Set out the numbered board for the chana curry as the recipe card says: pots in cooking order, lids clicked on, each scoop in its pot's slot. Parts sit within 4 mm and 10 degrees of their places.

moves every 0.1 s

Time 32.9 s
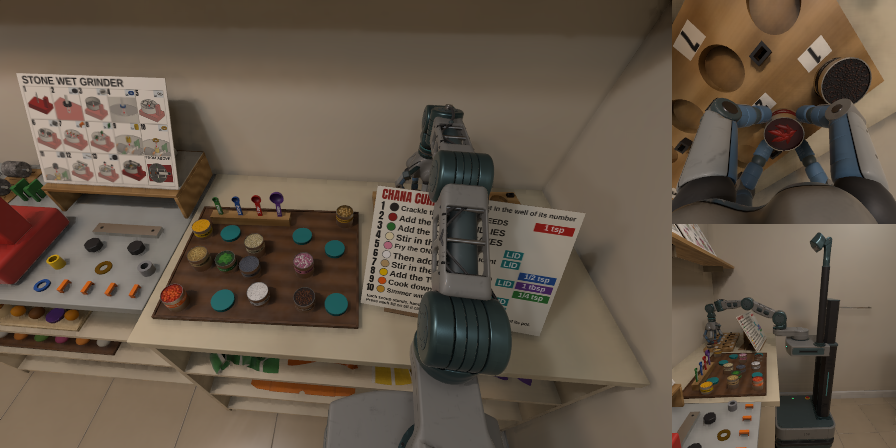C548 R564666429499600500499500600052t500464656i535500657m500535657r465500657e556590358 E505548

Rt500493501i508500500m500508500r492500500
hold
R500497500
R499487500t500499500
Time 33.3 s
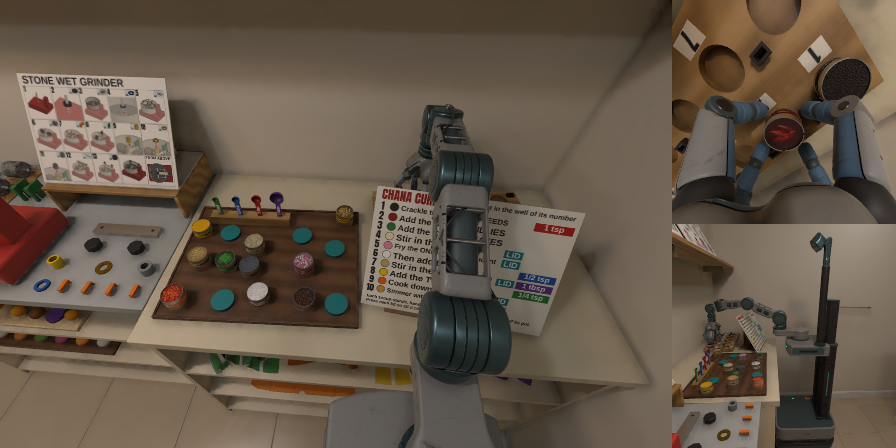C548 R564666429499600500499500600067t500457657i543500657m500543657r457500657e556590358 E505548

R497475498500499500500
R485468493501497499500
R471469487501496499500
R457479481502495498500
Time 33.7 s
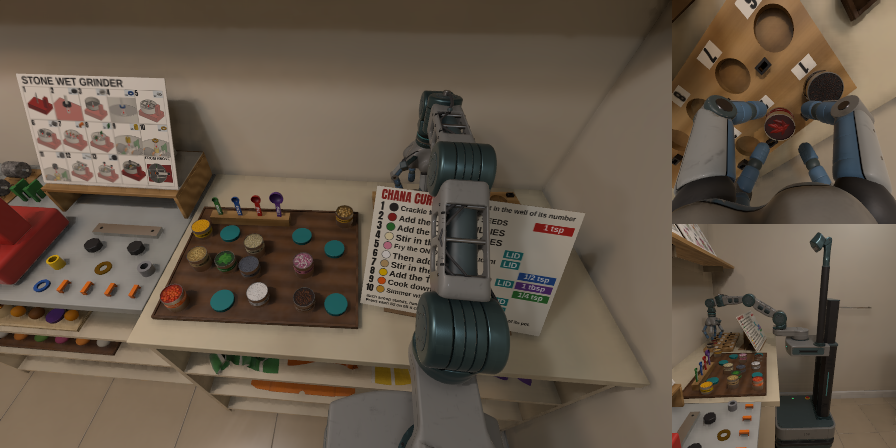C548 R560656427500600501496499600068t500457657i543500657m500543657r457500657e552582354 E505548

R451492478502494498500
R449499476502493498500
R448500477502493497500
R448499477502493497500
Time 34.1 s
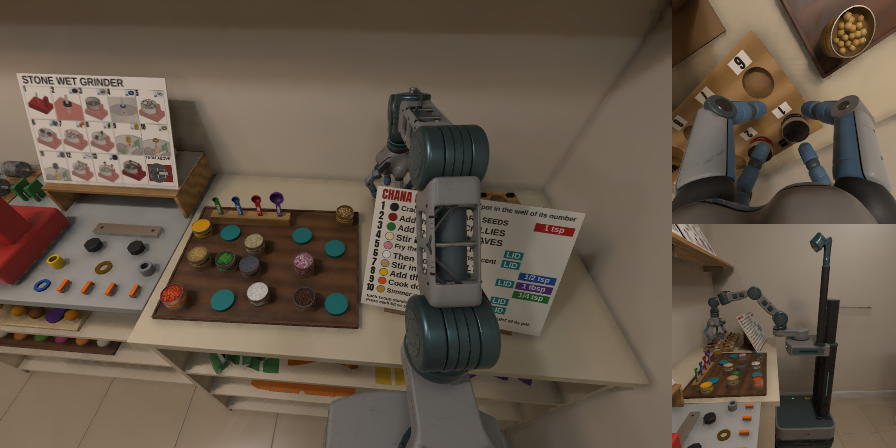C548 R538652417503600505486495599068t500457657i543500657m500543657r457500657e540569344 E505548

R448499477502493498500
R449500476502493498500
R448500476503493497500
R448500477503493497500
